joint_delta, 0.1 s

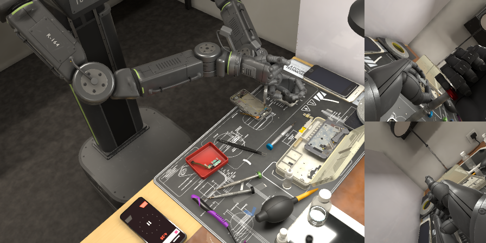R joints 46 0 -81 74 133 43 3, 566 211 163, 40 91 -5, 92 -40 0, 0, tips 46 84 65, 19 39 47, 4 38 45, -11 35 39, -24 37 53. L joints 19 35 -45 82 79 19 52, 605 161 85, 57 -82 0, -82 -57 0, 12, tips 14 -22 90, 14 -57 91, 5 -36 62, -8 -33 55, -18 -33 50. Torso joints 705. Base. Camera 937 -415 763, -53 39 -75, 69 72 -11

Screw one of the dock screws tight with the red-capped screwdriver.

R499500500498498499502500t500500500i501502500m500502500r500501499l500501500 L500500500500500500500499t500500500i500500500m500500500l500500500 B500500500
